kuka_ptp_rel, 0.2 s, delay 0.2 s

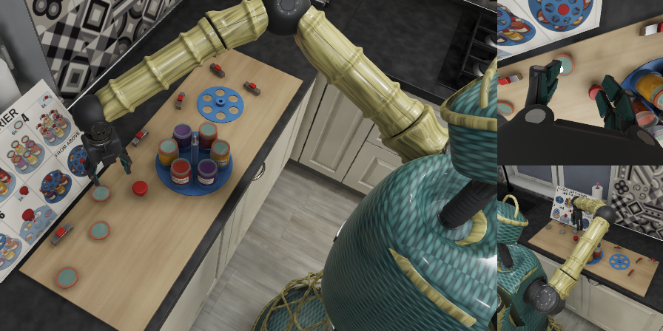R joints 115 3 55 80 -56 -66 89, 789 156 1020, 0 0 -100, -47 -88 1, 72. Torso joints 678. Base. Camera 233 544 2036, 22 -51 -83, -84 -54 11

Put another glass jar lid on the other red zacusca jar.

PTP_REL {A1 -1.51, A2 -0.85, A3 -0.27, A4 -1.19, A5 -0.70, A6 0.51, A7 -2.26}
